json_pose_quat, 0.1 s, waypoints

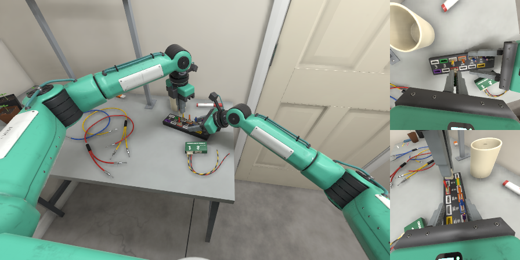R 657 92 35, 26 79 -56, 95 -31 0, 52. L 674 148 98, 0 0 -100, -60 -80 0, 6. Camera 134 12 531, 70 10 -71, 15 -99 0
{"right": {"position": [0.657, 0.092, 0.035], "rotation": [0.275, -0.714, -0.518, -0.381], "gripper": 0.052}, "left": {"position": [0.674, 0.148, 0.098], "rotation": [0.002, -0.948, 0.318, 0.001], "gripper": 0.006}}

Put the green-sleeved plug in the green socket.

{"right": {"position": [0.657, 0.092, 0.025], "rotation": [0.268, -0.721, -0.523, -0.368]}, "left": {"position": [0.697, 0.170, 0.097], "rotation": [0.003, -0.989, -0.146, 0.000], "gripper": 0.000}}
